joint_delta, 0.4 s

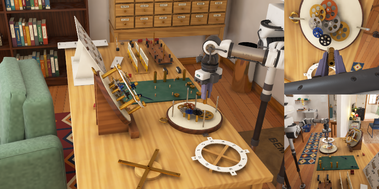R joints -89 99 81 117 78 94 35, 611 209 157, 0 0 -100, -90 -43 0, 15. Torso joints 608. Base. Camera 1077 1433 848, -14 -87 -48, -99 15 2

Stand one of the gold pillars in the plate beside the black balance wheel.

R492492514453519501558485 B500500500
